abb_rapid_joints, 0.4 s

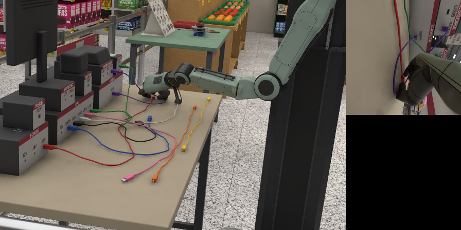R joints 106 16 79 -33 -38 -24, -208 -619 7, -78 -12 -61, 11 -99 6, 11, tips 22 35 129, 23 78 131, 7 52 93, -14 48 80. Torso joints 654. Base. Camera 1922 -149 574, -94 -17 -28, -20 98 7
MoveAbsJ [106.0,15.5,79.0,-33.3,-38.4,-24.1], vmax, fine, tool0;
g_MoveTo 10.9;
Set_thumb [22.5,34.9,128.5];
Set_index [23.2,77.6,130.9];
Set_middle [7.4,52.1,92.6];
Set_ring [-13.5,48.5,79.6];
Set_torso [654.1];
Set_base [0.0,0.0,0.0];

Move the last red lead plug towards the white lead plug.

MoveAbsJ [106.0,15.5,80.1,-32.6,-39.3,-25.0], vmax, fine, tool0;
g_MoveTo 5.2;
Set_thumb [22.3,38.6,127.7];
Set_index [24.2,73.6,128.9];
Set_middle [8.4,51.1,88.6];
Set_ring [-13.6,48.3,76.0];
